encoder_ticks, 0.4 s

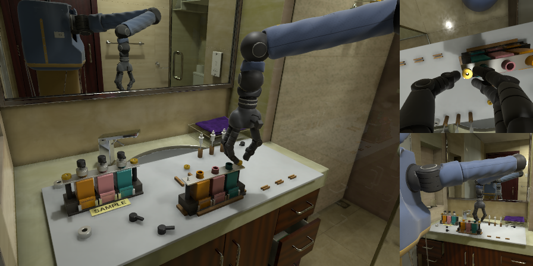R joints 112 59 -123 113 -73 5 75, 669 -424 956, 0 1 -100, 40 92 0, 24, tips 0 -24 176, 15 23 178, -15 23 178. Torso joints 734. Base. Camera 192 242 1348, 67 -65 -37, -68 -73 6
3327,2724,645,3338,1219,2102,2899,24,0,-24,176,15,23,178,-15,23,178,734,0,0,2048

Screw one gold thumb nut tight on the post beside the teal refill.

3343,2717,623,3337,1231,2105,2402,24,0,-24,176,15,23,178,-15,23,178,732,0,0,2048
